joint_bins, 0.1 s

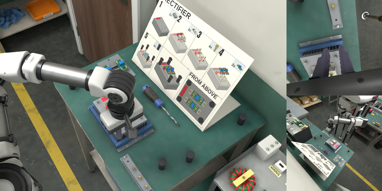R joints -95 105 75 131 69 92 39, 545 154 115, -1 2 -100, -98 -21 1, 20. Torso joints 597. Base. Camera 429 -288 906, 23 55 -80, 93 -38 0

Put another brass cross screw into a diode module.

137 129 132 134 130 122 114 46 128 128 128 128
